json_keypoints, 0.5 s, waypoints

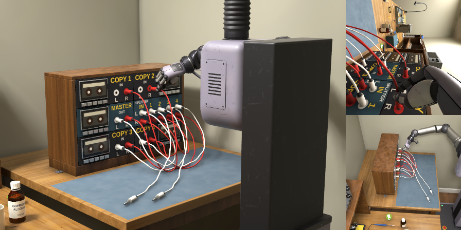R 586 -227 1067, 65 17 -74, -1 98 21, 0, tips 13 32 104, 14 45 106, 5 37 59, -8 34 52. Base. Camera -802 1023 1334, 71 -68 -19, -69 -72 0
{"arm": {"points": [508.0, -247.3, 1155.4, 586.5, -237.3, 1064.6, 586.2, -217.7, 1068.7], "thumb": [12.7, 31.9, 104.4], "index": [13.6, 45.4, 105.6], "middle": [5.1, 36.6, 58.8], "ring": [-8.4, 34.1, 52.3]}, "base": [0.0, 0.0, 0.000]}

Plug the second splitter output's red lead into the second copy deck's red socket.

{"arm": {"points": [532.1, -247.1, 1155.6, 610.6, -236.7, 1064.8, 610.3, -217.2, 1069.0], "thumb": [14.8, 51.0, 96.7], "index": [17.8, 26.1, 97.0], "middle": [5.1, 36.6, 55.8], "ring": [-8.4, 34.1, 48.9]}, "base": [-0.3, 0.0, 0.000]}
